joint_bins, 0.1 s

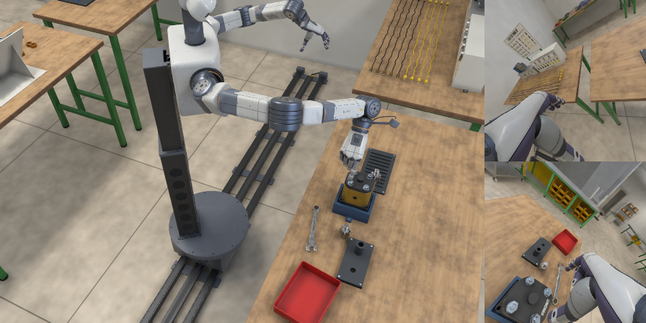R joints 116 50 -132 77 89 -103 142, 534 -497 249, 0 0 -100, -56 -83 0, 57, tips 15 -4 124, 15 94 126, 6 43 75, -10 40 66, -21 39 60. L joints 69 45 -53 108 52 -93 49, 590 205 298, 0 0 -100, -100 0 0, 96, tips 15 12 123, 21 -106 124, 4 -106 125, -13 -107 122, -28 -104 102. Torso joints 815. Base. Camera 9 -1438 1372, 9 68 -73, 99 -17 -3

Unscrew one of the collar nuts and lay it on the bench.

124 128 128 128 127 131 130 114 128 131 128 128 125 128 128 128 128 128 128 128 128 128 128 128 128 128 128 128 128 128 255 128 128 128 128 128 128 128 128 128 128 128 128 128 128 128 128 128 128 128
